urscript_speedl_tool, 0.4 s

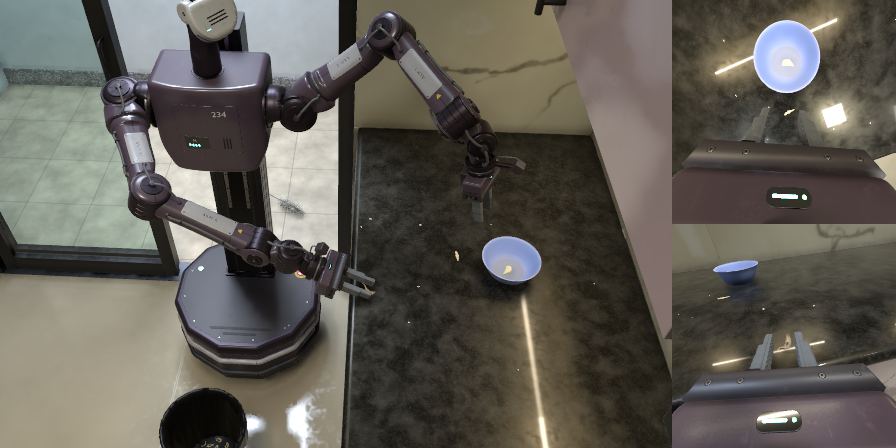R 77 1276 976, 93 29 -23, -24 0 -97, 30. L 351 1121 1090, 18 98 -11, -51 0 -86, 40. Camera 2140, 0 73 68, 100 0 0

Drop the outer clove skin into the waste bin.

speedl(in_tool([0.000, 0.007, 0.000, 0.00, 0.00, 0.00]), a=5) # right
rq_move(193) # right
speedl(in_tool([-0.001, -0.001, 0.000, 0.00, 0.00, 0.00]), a=5) # left
rq_move(161) # left
